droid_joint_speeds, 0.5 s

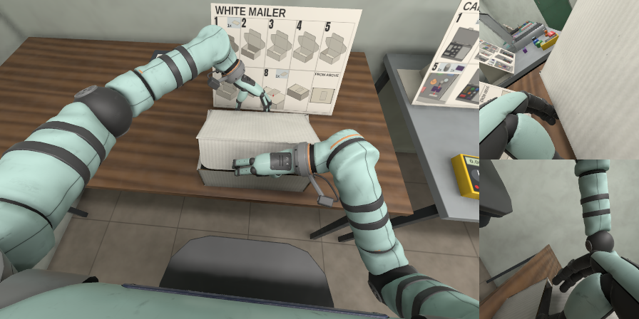R joints 17 14 -22 130 93 -95 -20, 323 10 146, 18 47 -86, -15 88 45, 40, tips 12 13 104, 18 66 106, 3 66 105. L joints 73 26 -55 56 126 -87 -22, 542 18 95, -24 0 -97, -7 100 2, 68, tips 11 1 105, 16 -80 106, 3 -80 105. Torso joints 242. Base. Head 6 54. Camera 130 7 568, 47 6 -88, 10 -100 -1

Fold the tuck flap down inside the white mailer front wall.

[-0.06, -0.09, 0.04, -0.02, -0.11, 0.02, 0.05, 0.48, 0.000, 0.000, 0.000, 0.000, 0.000, 0.000, 0.000, 0.000, 0.000, 0.00, 0.00, 0.00, 0.00, 0.00, 0.00, 0.00, 0.16, 0.000, 0.000, 0.000, 0.000, 0.000, 0.000, 0.000, 0.000, 0.000, -0.001, 0.000, 0.000, 0.000, 0.00, 0.00]
